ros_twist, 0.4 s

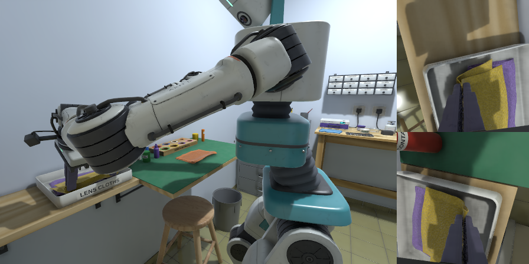R 593 95 42, 46 4 -89, -85 32 -42, 4. L 642 225 41, 39 -15 -91, 85 -33 42, 4. Base. Camera 71 628 336, 31 -93 -21, -95 -31 -1

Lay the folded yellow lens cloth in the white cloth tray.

right_twist: {linear: {x: 0.003, y: -0.001, z: 0.002}, angular: {x: 0.03, y: 0.10, z: 0.14}}
right_gripper: {position: 0.004}
left_twist: {linear: {x: -0.015, y: 0.006, z: 0.001}, angular: {x: 0.05, y: 0.10, z: 0.14}}
left_gripper: {position: 0.004}
cmd_vel: {linear: {x: 0.000, y: 0.000}, angular: {z: 0.000}}
